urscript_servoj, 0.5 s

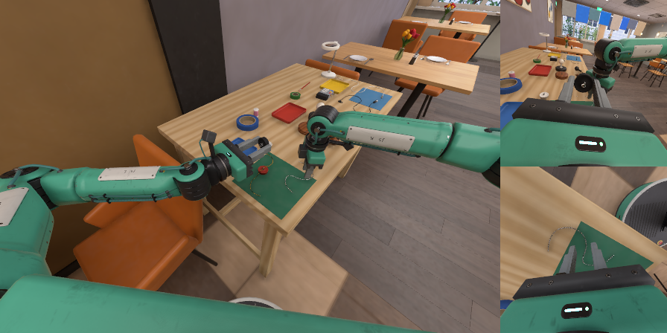R joints 91 34 -99 98 -91 81 -29, 598 -140 45, 0 -1 -100, -100 -5 0, 29. L joints 64 49 -82 134 -17 -38 84, 535 25 206, 71 -71 0, -71 -71 -1, 36. Torso joints 574. Camera 135 9 545, 68 8 -73, 12 -99 0
servoj([1.5796, 0.5922, -1.7326, 1.7026, -1.5954, 1.4176, -0.5078]) # right
rq_move(188) # right
servoj([1.1159, 0.8499, -1.4291, 2.3351, -0.2889, -0.6713, 1.4738]) # left
rq_move(173) # left
set_torso([0.574])

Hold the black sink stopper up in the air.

servoj([1.5465, 0.5929, -1.7480, 1.7032, -1.6260, 1.3891, -0.5111]) # right
rq_move(206) # right
rq_move(178) # left
